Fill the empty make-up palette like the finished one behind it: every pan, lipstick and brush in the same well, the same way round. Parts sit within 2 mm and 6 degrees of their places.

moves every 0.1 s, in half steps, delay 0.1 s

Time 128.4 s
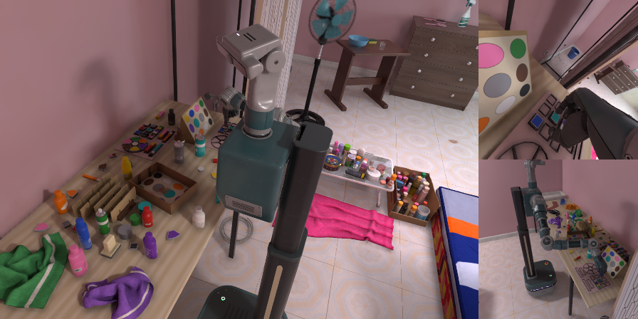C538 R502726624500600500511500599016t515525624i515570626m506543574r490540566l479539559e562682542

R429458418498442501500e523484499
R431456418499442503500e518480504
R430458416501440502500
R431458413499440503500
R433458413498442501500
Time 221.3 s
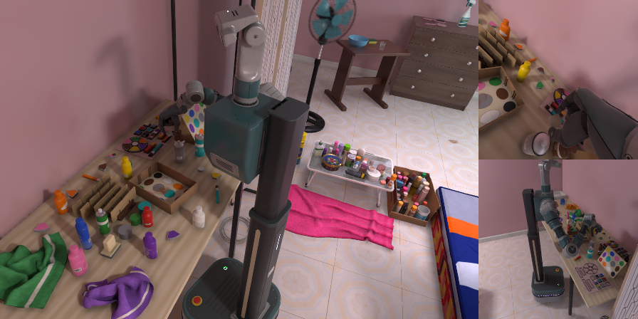C538 R444704559500600500401500515017t514525625i515569626m507544568r490542560l479540554e540689579

R551500572502540499500
R559498582502546499500
R563498589500548500500
R563500589500548500500
R564506590499544498500
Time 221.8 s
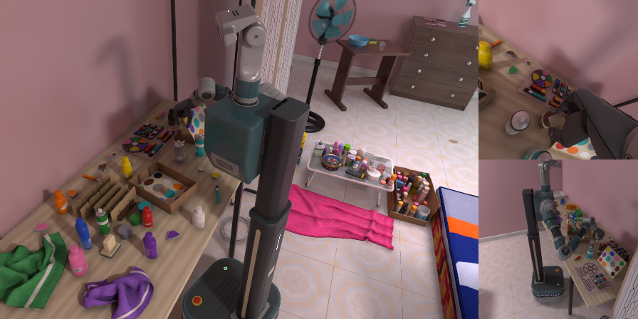C538 R457704578499600500412500548017t514525625i515569626m507544568r490542560l479540554e556684580

R565512588501540497500
R564526586502536499500
R561540583502532499500
R559548584500528500500
R559548584502524499500
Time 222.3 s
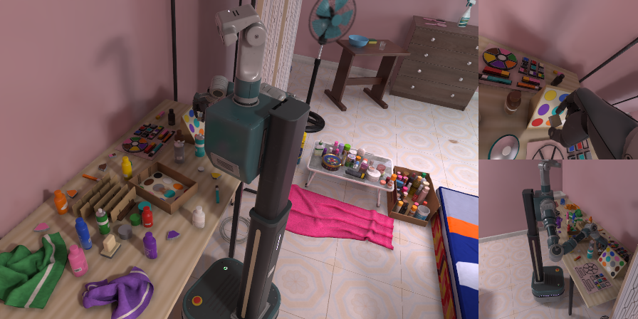C538 R473709600500600500434500575017t514525625i515569626m507544568r490542560l479540554e572676579

R561546581502520499500t501506499
R561544581502516499500t502507499
R561544583500514500500i501492499r500500499
R561544583502512499500t501508498i501492498m500500499l500500499
R558540580502508499500t500509498i501491498m500500498r500500498
